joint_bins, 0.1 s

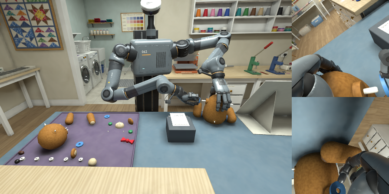R joints 24 26 -53 124 48 -46 -142, 448 169 120, 58 81 4, -54 42 -73, 13, tips 17 25 108, 26 65 110, 6 45 64, -14 43 57. L joints 63 98 -82 139 48 -44 67, 497 231 111, -2 -3 -100, -98 18 2, 95, tips 11 11 122, 28 -98 125, 6 -103 125, -17 -97 121. Torso joints 624. Base. Camera 1068 -289 469, -88 21 -42, 24 97 -2

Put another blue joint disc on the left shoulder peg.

128 127 128 127 128 128 128 0 128 128 128 128 128 128 128 128 128 128 128 128 128 128 128 128 128 128 128 212 128 128 128 128 128 128 128 128 128 128 128 128 128 128 128 128
